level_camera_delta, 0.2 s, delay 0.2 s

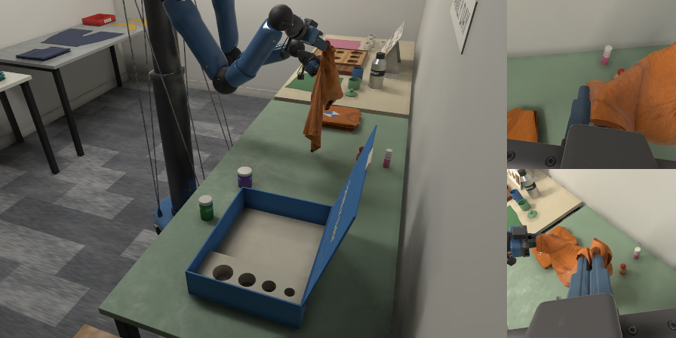R 233 370 1326, 68 52 51, 59 1 -81, 4. L 339 601 1600, 67 48 -56, -65 3 -76, 7. Base. Camera 881, 0 55 83, 100 1 0

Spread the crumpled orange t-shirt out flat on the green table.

R501528471490507515496 L521454521512517511498 B500500500
